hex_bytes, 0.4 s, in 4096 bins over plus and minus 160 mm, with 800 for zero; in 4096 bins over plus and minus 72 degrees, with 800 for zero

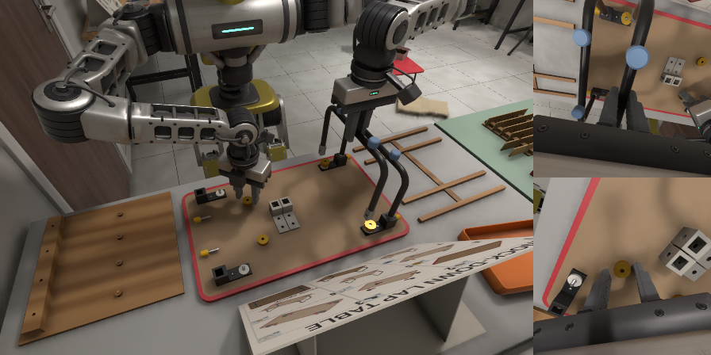R -58 549 465, 0 100 0, 91 0 -42, 34. L 175 374 482, 0 100 0, -95 0 -32, 13. Base. Camera 591, -1 72 69, 100 2 0

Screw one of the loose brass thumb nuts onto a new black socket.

7FD7F2895800800800AFC800800800800800800FFF800800800
